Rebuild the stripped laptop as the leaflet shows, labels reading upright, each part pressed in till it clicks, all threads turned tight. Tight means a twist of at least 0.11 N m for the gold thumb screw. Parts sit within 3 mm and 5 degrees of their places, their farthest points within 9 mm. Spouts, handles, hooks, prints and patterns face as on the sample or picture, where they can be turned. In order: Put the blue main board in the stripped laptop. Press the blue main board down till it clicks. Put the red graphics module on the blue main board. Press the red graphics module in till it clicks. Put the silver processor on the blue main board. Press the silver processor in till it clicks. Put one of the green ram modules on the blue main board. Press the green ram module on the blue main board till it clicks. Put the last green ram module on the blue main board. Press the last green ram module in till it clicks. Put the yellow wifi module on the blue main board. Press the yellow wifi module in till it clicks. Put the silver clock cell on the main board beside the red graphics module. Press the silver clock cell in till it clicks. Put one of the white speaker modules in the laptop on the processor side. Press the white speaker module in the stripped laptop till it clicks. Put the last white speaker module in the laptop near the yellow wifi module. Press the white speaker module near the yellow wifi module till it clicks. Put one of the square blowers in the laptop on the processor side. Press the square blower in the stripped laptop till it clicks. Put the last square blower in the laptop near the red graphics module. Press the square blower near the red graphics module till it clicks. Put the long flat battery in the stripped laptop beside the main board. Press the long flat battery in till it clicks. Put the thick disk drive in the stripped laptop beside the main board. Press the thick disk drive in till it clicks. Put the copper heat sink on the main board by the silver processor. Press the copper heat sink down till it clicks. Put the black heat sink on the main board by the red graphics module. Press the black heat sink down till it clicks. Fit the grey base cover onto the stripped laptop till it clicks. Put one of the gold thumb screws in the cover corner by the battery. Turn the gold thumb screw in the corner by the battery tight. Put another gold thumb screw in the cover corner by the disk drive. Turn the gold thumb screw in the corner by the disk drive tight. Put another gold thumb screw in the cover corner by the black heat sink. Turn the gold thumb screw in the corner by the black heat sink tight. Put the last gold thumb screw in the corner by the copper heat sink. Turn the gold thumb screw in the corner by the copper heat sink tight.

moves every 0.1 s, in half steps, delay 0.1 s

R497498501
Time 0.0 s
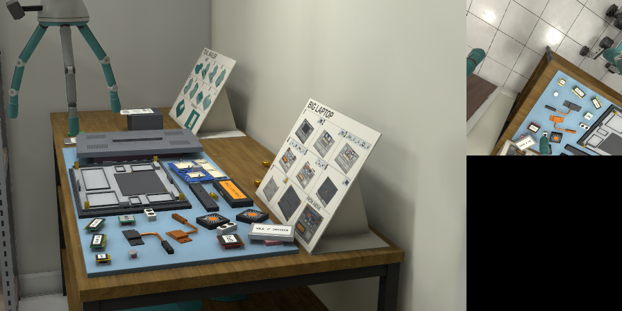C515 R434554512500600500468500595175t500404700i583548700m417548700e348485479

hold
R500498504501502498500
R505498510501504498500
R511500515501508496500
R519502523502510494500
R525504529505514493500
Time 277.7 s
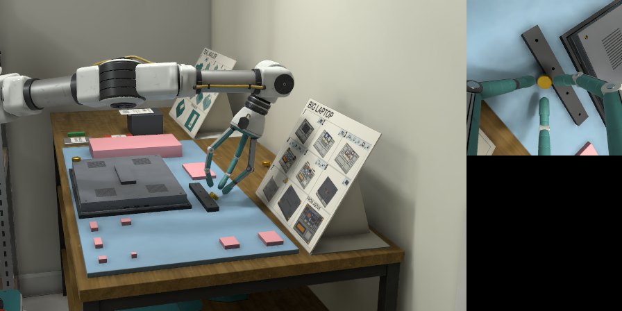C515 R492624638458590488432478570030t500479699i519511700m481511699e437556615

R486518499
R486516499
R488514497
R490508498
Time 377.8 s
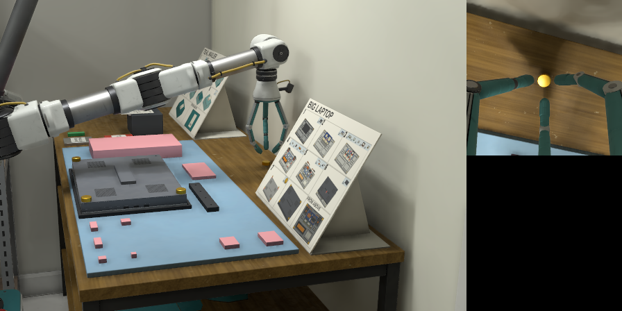C515 R525621720503600502503502400034t500477700i520511699m480512700e443571681

hold
R491508496499500497500
R491518496
R491528494
R492532499
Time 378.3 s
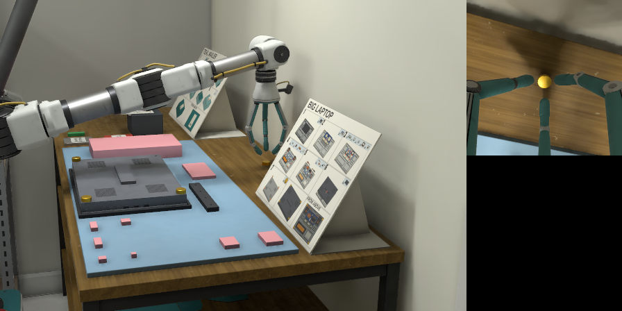C515 R525624719504600502503501400034t500477700i520511699m480512700e446571673

R493532502
R491530501t500503500i498499500m502498500
R494522500t500505500i496498500m504497500
R494514500t500505500m504497500
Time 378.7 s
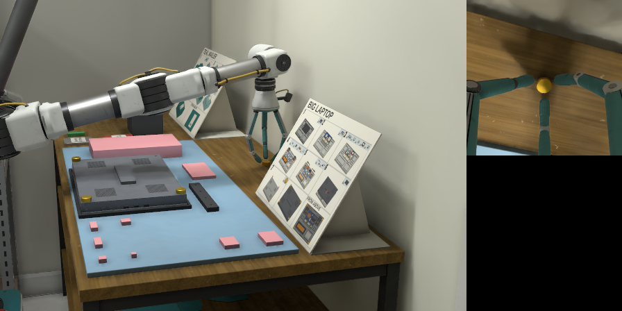C515 R525629720504600502503501400033t500477700i520511699m481512700e447572669

Rt500505500i496498500m505497500
Rt500505500i496498500m505497500
Rt500505500i496498500m505497500
Rt500501500i499500500m501499500
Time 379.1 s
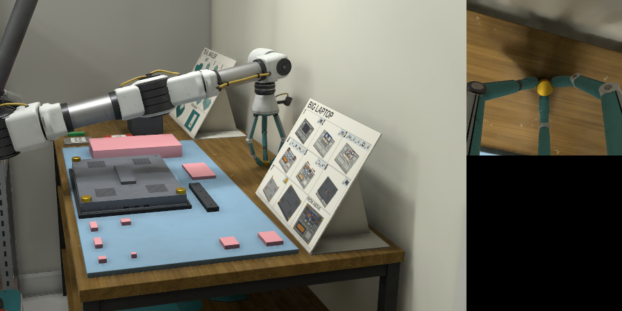C515 R525631720504600502503502400021t500484700i515509699m486508700e448573668

Rt500505498i495497498m507496497
Rt500507497i491494496m510494495
Rm510494496
hold
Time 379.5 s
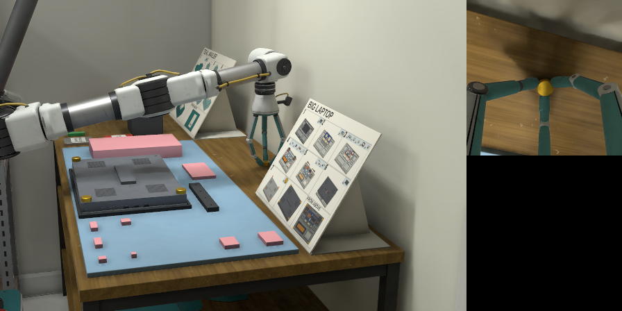C515 R525631720504600502503502400019t500485699i514508699m487508700e448573668

Ri492496497
Rt500504499i495498499m506496498
R494490498
R494482498i494497498
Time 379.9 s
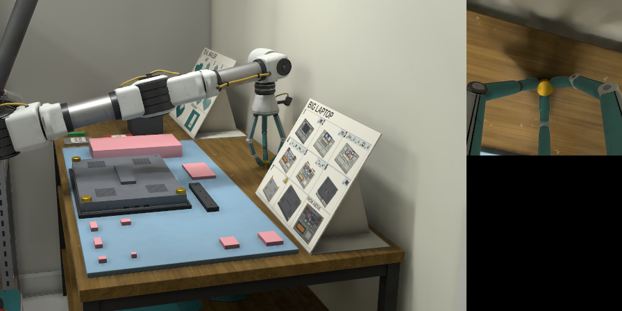C515 R525631720504600502503502400019t500485699i514508699m487508699e448573668

R494468500
R491456501
R486446499499494497500
R474440496498482499500
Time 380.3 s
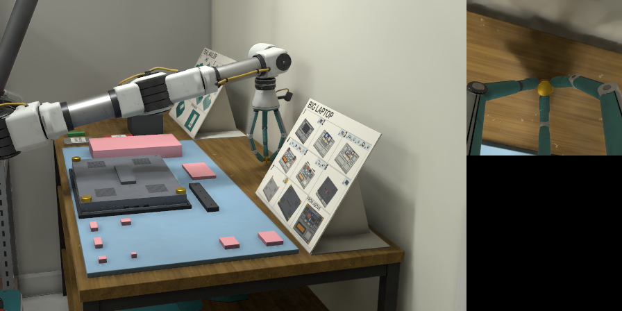C515 R525626719504600502503502400019t500485699i514508699m487508699e447571671

R454444491498460499500
R435454490500440500500
R414470483499420502500
R402484481499406502500t500505499i493497498m507495498
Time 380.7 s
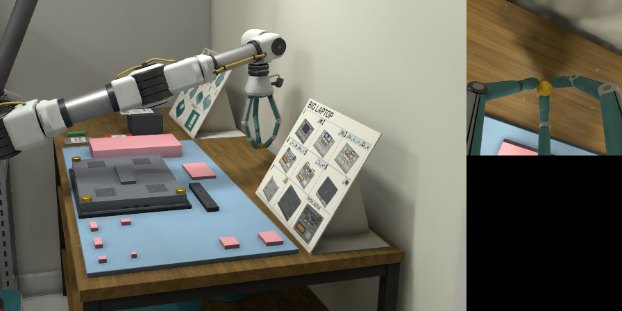C515 R518617719504600502524501403019t500485699i514508699m487508699e447565662

R393494482499398502500t500506498i492496497m508495497
R391498483499396502500t500507498m509494497
R391498483499396504500
R393498484499396504500
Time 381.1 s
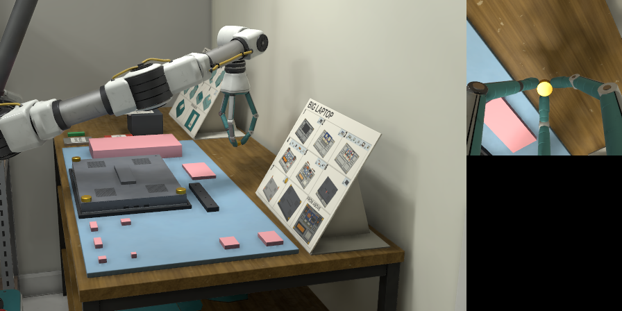C515 R500615715503600503575500434019t500485699i514508699m486508700e448563642

R393498482497398503500
R393498482497398501500e496508451
R393498484497398501500e494506455
R393496484499396502500e495508459
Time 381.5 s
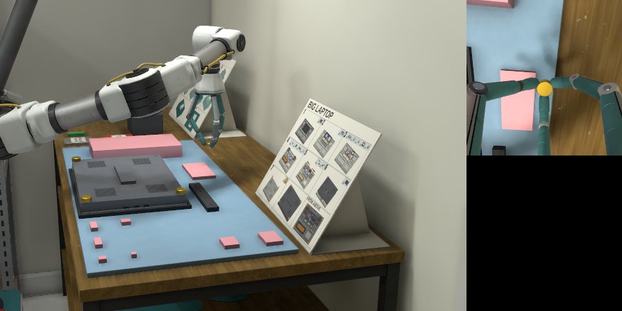C515 R481615712501600503600500493018t500485699i514508699m486508700e447564630

R394498484497396501500
R399498484497398501500
R404498486497402501500
R416498489499408502500
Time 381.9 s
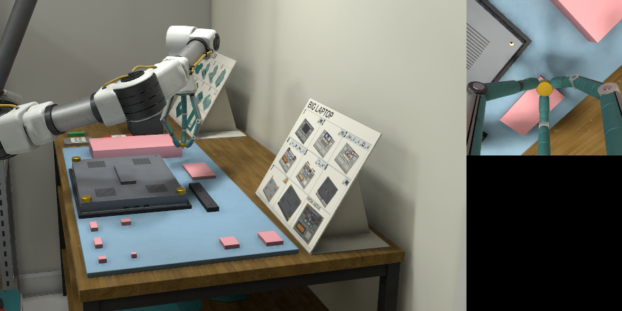C515 R462615709500600501583499555018t500485699i514508699m486508700e446565623

R431498490499426502500e500510485
R443498491500448500500
R455496493500472500500
R467496496
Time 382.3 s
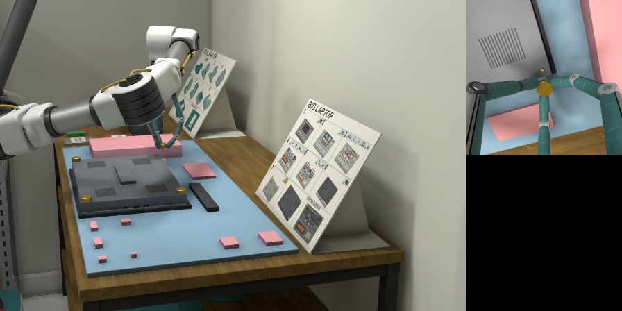C515 R449615707499600501548500588018t500485699i514508699m486508700e445567621

hold
R492498499499500502500
hold
R497498501
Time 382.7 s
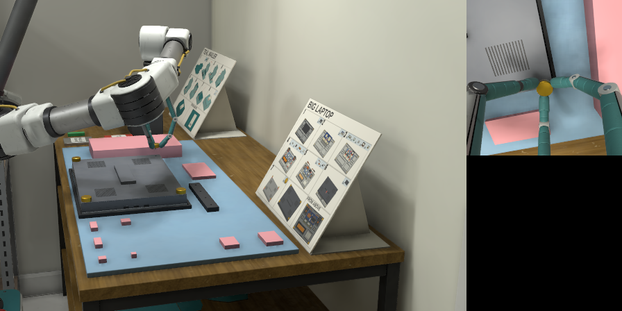C515 R445615706499600501543500590018t500485699i514508699m486508700e445567620

hold
Ri493495497m510495496
R497504503499500497500
R499512504
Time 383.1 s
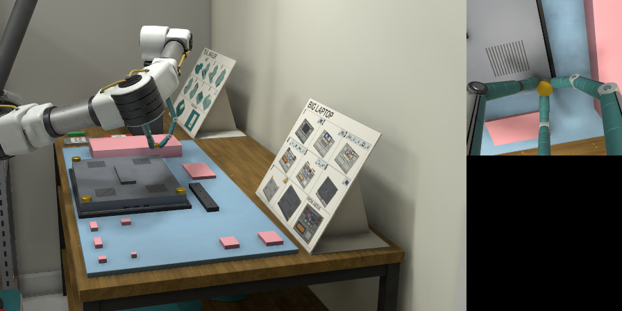C515 R445615706499600501543500590018t500485699i514508699m487508699e445567620

R499516504499500497500t500504499i494497499m506496498
R499518504499500497500
R497514501
R497512501i494497498
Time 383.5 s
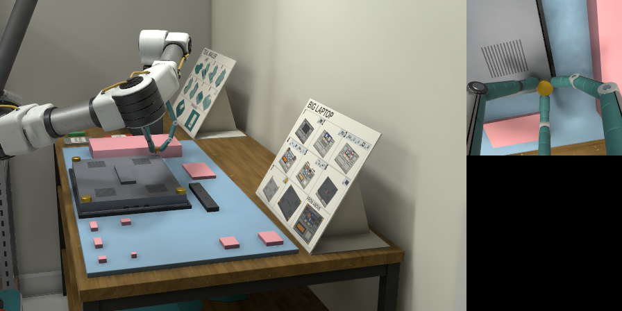C515 R445618706500600500543500590019t500485699i514508700m487508699e446568620

R497510501
R497508501
R497504501
R497502501
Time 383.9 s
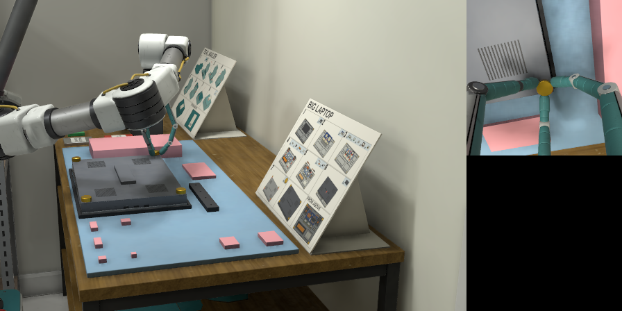C515 R445621706500600500543500590019t500485699i514508699m487508699e446569620

hold
hold
hold
R499498502498530499500t500505498i493497497m507495497
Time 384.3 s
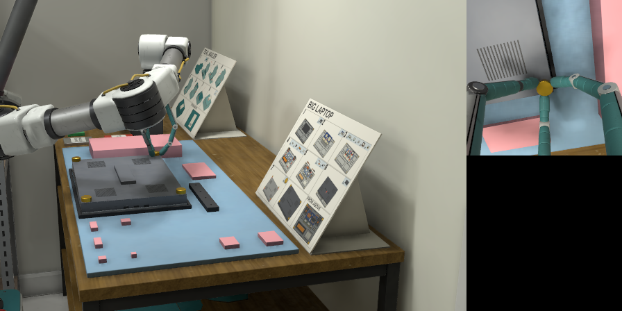C515 R445621706500600500543500590019t500485699i514508699m487508700e446569620

R499498502498564499500e497492497
R497498501500598500500
R497498501500620500500i493497498e492482493
R497498501500632500500t500507498i492496498m508495497
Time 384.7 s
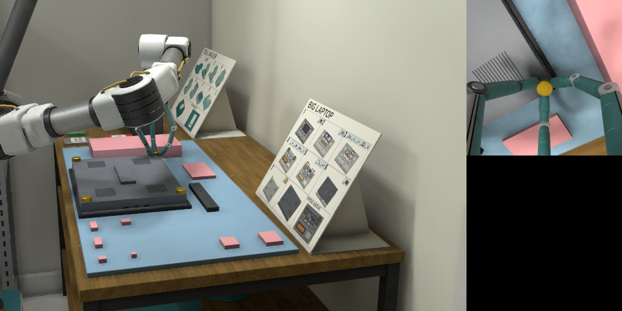C515 R445621706500600499576500565019t500485699i514508699m487508699e445567620

R499498502500636500500i491496497m509494497e490478492
R497498501500636500500t500508498i490495497m510493496
R497498501500638500500
R497498501500638500500e490480492
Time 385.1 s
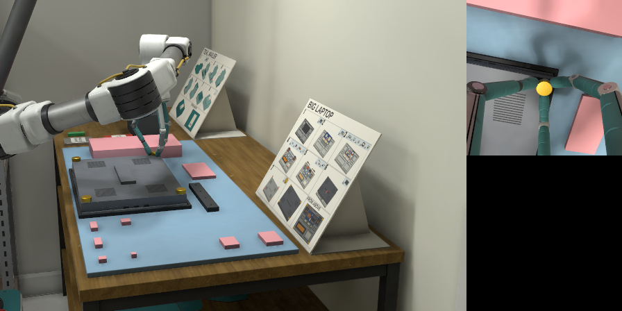C515 R445621706499600500597501475018t500485699i514508699m487508699e443562619

R499498502501638498500t500507498i491497498m508494497
R499498502501636498500t500506499i493498499m507495498e488474493
R499498502500636500500t500507498i493497498m508495497
R500498500500638500500i492496497m510494496
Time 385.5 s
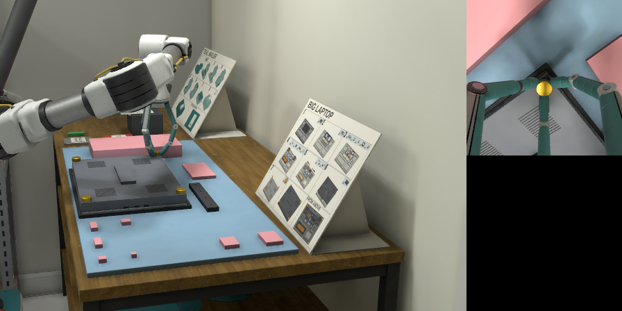C515 R445621706500600500554500416019t500484699i513508699m486507700e442559618

R497498501500638500500t500509497i491495497m511494496e488476493
R497498501500638500500i491496497m511493496
R497498501500638500500e483468495
R498498499500638500500
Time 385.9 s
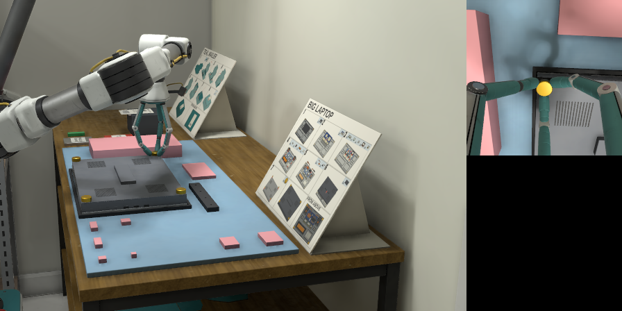C515 R445621707500600501471501404018t500485699i513508699m487508700e439554617

R500498500500638500500t500505498i494497498m507495497
R497498501500636500500m508495497e484472502
R497498501500636500500t500506498i493496497m509493496
R497498501500638500500i492496497m510493496
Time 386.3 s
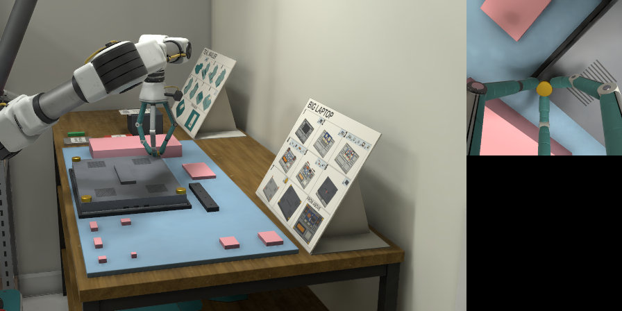C515 R445621707500600501409500459019t500485699i514508699m486508700e436548617

R498498499500638500500t500507498i491496497e495492502
R497498501500638500500
R497498501500638500500i491495497e506508502
R497496501500638500500i490495497m510492496
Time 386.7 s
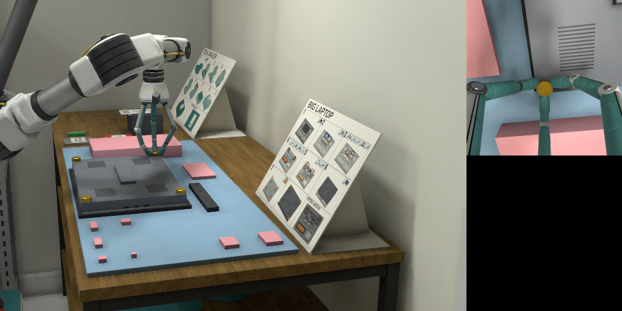C515 R445621707501600501410500543018t500485699i514508699m487508699e434544618

R497498501499634502500
R497498501500618500500
R497498501500598500500t500506499i492496498m508493497
R497498501500562500500
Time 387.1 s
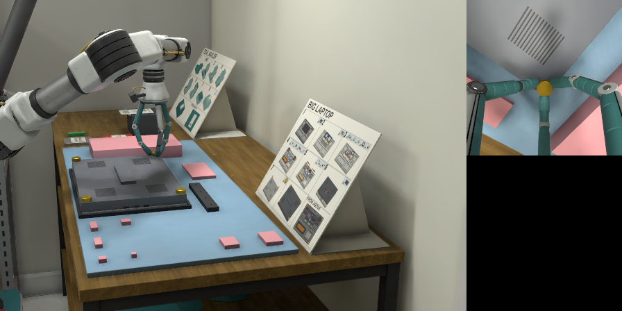C515 R445621706501600500467500594018t500485699i514508699m487508699e433542618

hold
hold
hold
R497498501
Rt500505499i493497498m506495498
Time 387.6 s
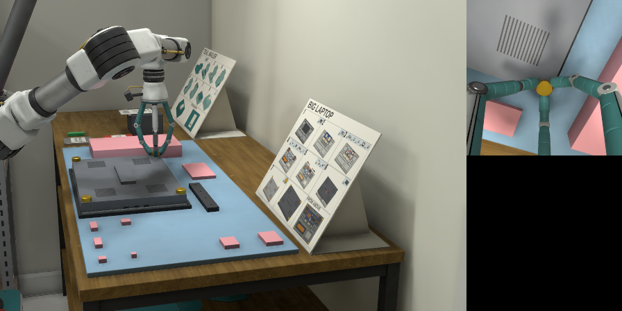C515 R445621706500600500486500599018t500485699i514508699m487508699e432540619

R497498501500498500500t500502499i498499499m502498499e498498499
R497496501500494500500t500499500i501500500m499500500
R497496501500480500500t500499500i501501500m499501500
R497494501500460500500t500498500i502501500m499501500
R497496501500426500500t500498500i502501500m498501500
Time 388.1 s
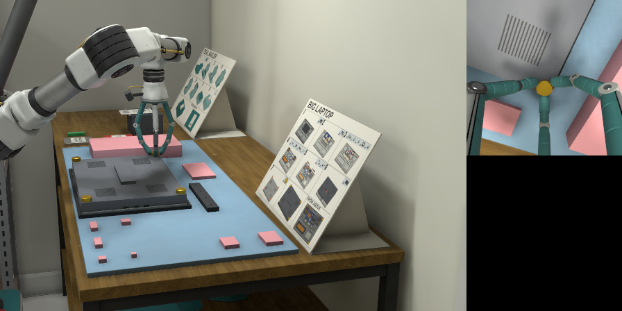C515 R445621706500600500481500598021t500483700i515508699m485509700e431540619

R497496501501396498500t500497500i502501500m498501500
R499498502501376498500m498501500e521536495
R500498500500370500500
R497498501500368500500
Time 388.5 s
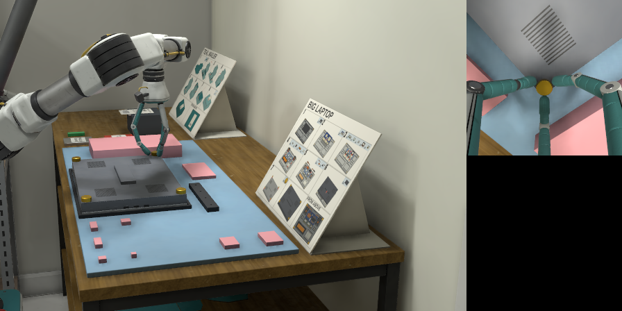C515 R445621706500600501431500573027t500480700i517510699m483510700e434545618

R497498501500368500500m499500500e519536495
R497498501501366498500
R497496501501366498500
R497498501500366500500i500501500e517534500
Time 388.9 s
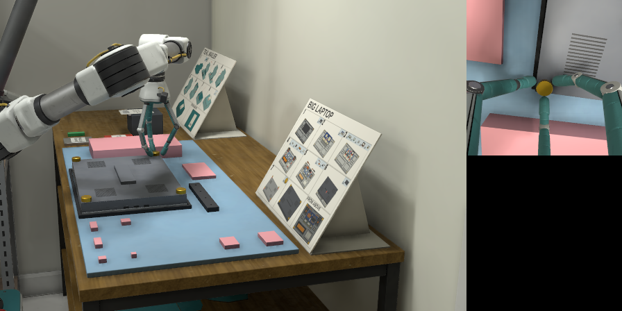C515 R445621706500600501400500498028t500480700i517510699m482510700e437550617

R499498502498368499500
R497498501500368500500
R497498501500368500500e514532501
R498498499500368500500
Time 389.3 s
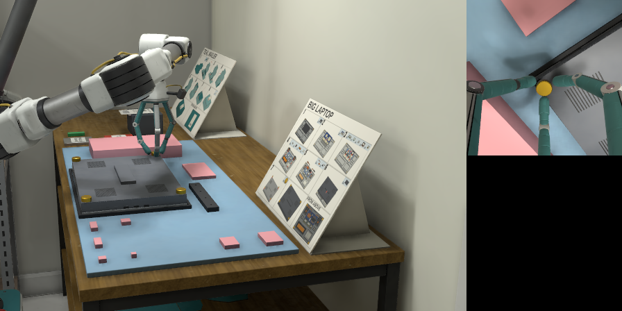C515 R445621707500600500434500425028t500480700i517510699m482510700e440556618

R497496501501366498500
R497498503501366498500e511526504
R497498501500366500500
R497498501500368500500
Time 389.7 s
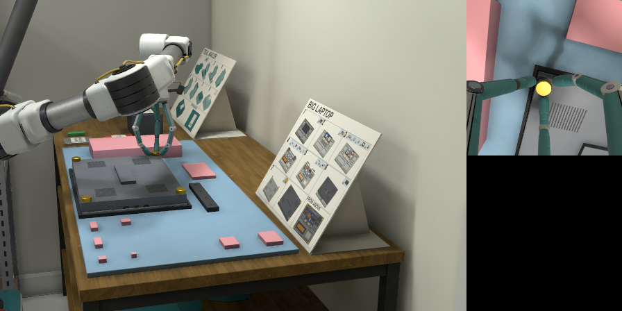C515 R445621706500600500512500401028t500480700i517511699m482510700e443561618

R497498501500368500500
R499498502500368500500e509524504
R497498501500366500500
R497498501500366500500
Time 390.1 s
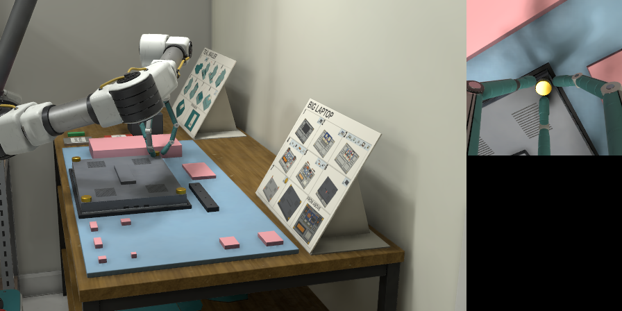C515 R445621706499600500581500442028t500480700i517511699m482510700e444565619

R497498501500366500500
R497498503500368500500e507522503
R497498501500368500500e499500497
R497498501500368500500e498496495
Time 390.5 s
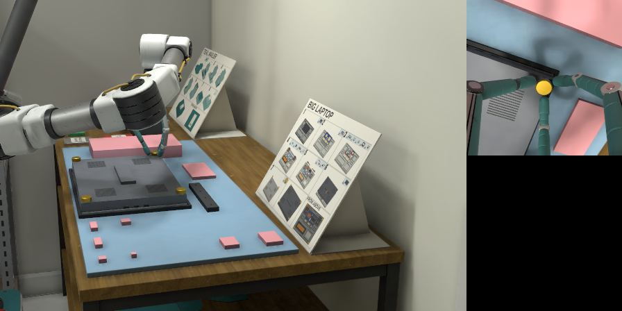C515 R445621706499600500598501521028t500480700i517511699m482510700e446569621

R497500501501370498500t500503500i498498500m503498500
R497502501500382500500t500505500i496497500m505497500
R497502501500402500500t500505500m505497500e504518500
R497498501500440500500t500501500i496498500m505497500
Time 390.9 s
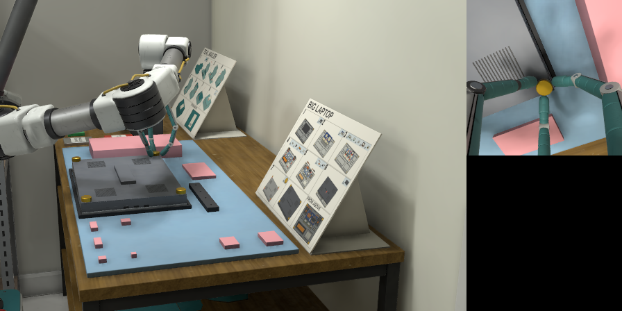C515 R445621706500600500553500585023t500483700i516509699m485509700e446570620

R497498501500472500500t500501500i499499500m502499500
Rt500506498i495496498m507497497
Rt500509497i491493496m511495495
hold
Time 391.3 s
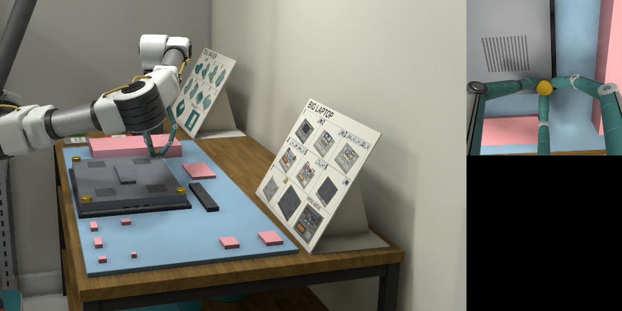C515 R445621706500600500528500596020t500484700i514509700m487507700e446570621

Ri491493496
Rm510496497
R497498501499506497500i491492497
R496496500499530497500i491492496m511496496
R495496502500560500500
R496498500500596500500
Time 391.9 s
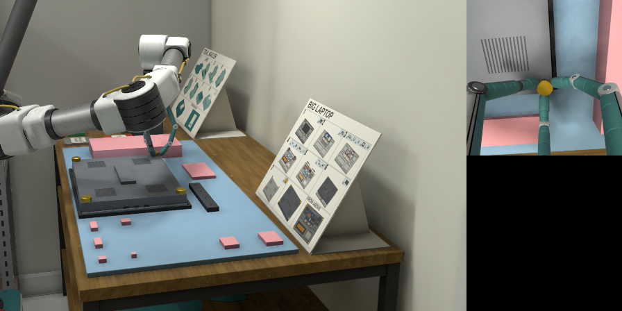C515 R445621706501600500534500594018t500485699i514508699m488507699e446570621

R497498501500622500500e493482495
R497496503500636500500i489494496m509493496
R497496503500640500500
R497496503500642500500e491480490
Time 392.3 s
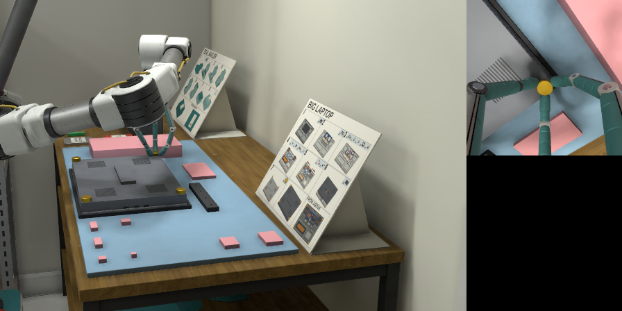C515 R445621706500600499586500551018t500485699i515507699m488508699e445567620

R497496503500642500500
R497496501501642498500
R499498502501642498500e490480492
R499496502500642500500
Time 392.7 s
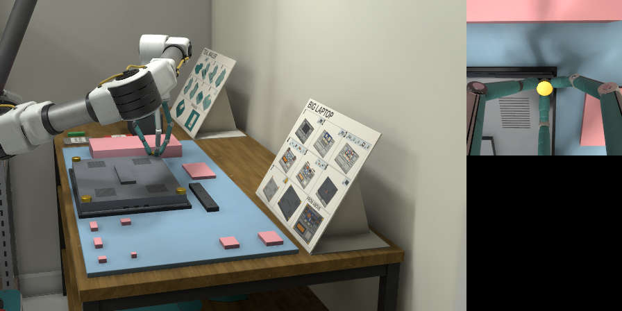C515 R445621706499600500594500466018t500485699i514508699m487507699e444563619

R499496502500642500500e488474493
R499496502500642500500
R499496502501642498500
R499498502500642500500
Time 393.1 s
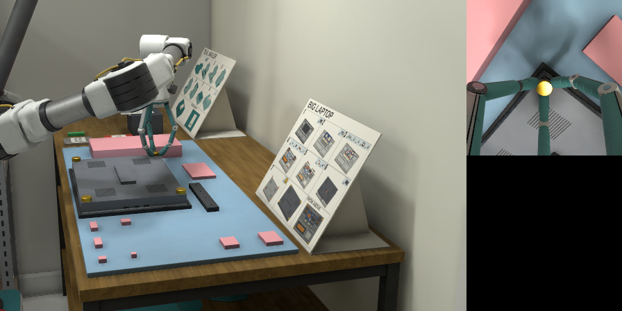C515 R445621706499600500533500406018t500485699i514508699m487507699e441558618

R500496500500642500500
R500496500500642500500e481466495
R500496500498642499500
R498496499498642499500
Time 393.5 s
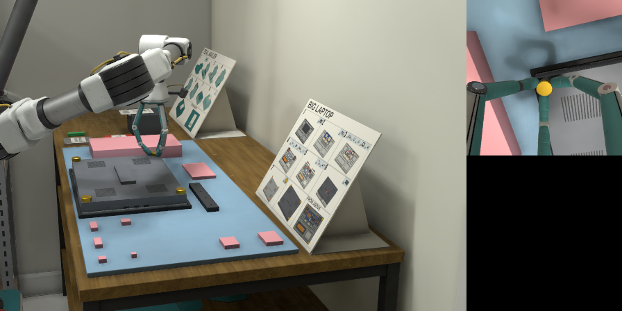C515 R445621707499600501448500415018t500485699i514508699m487507699e439554617

R498496499498642499500e483468500
R498496499500642500500
R498496499500642500500
R498498499500642500500e493488502
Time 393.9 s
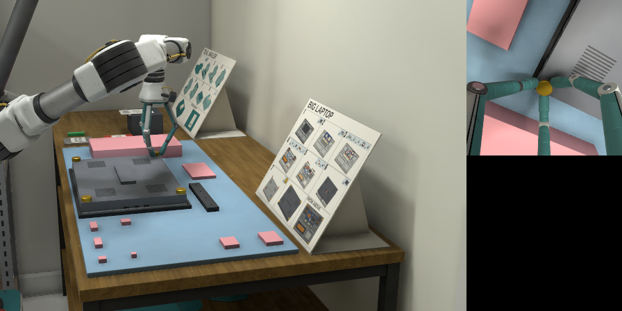C515 R445621707500600501401500487018t500485699i514508699m487507699e435547618

R498496499498642499500
R498496499498642499500e502502501
R498496499500638500500
R498498499500622500500
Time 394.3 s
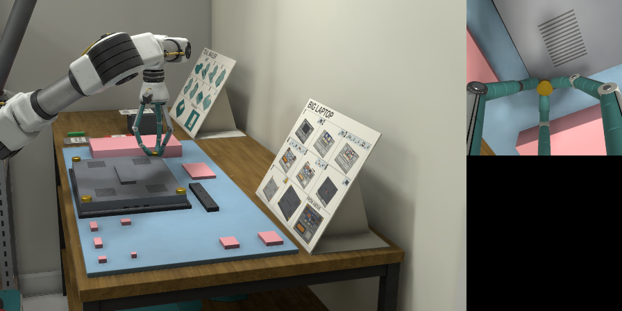C515 R445621707501600500427500568018t500485699i514508699m487507699e434543618

R496496500500600500500
R496496500500562500500
hold
hold
